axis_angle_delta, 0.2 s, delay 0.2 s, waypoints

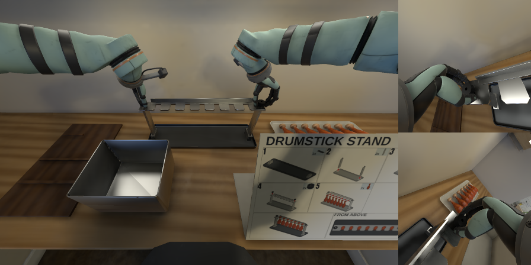R 563 -224 1068, 0 0 -100, 6 -100 0, 24, tips 12 21 105, 20 59 106, 5 55 104. L 566 202 1069, 0 0 -100, -84 -54 0, 25, tips 14 -21 104, 20 -58 105, 4 -58 105. Base. Head 0 38. Camera 159 1 1344, 68 0 -73, 0 -100 0

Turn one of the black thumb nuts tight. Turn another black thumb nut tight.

right position: 0.0 0.0 0.0; rotation: 0.01 0.00 1.00 43.5; gripper: 2.9; thumb: 0.0 -0.3 0.0; index: 0.0 0.2 0.0; middle: 0.0 0.4 0.0
left position: 0.0 -0.1 0.0; rotation: 0.01 0.00 1.00 44.0; gripper: 3.1; thumb: 0.0 0.2 0.0; index: -0.1 -0.3 0.0; middle: 0.0 -0.3 0.0
base: 0.0 0.0 0.0
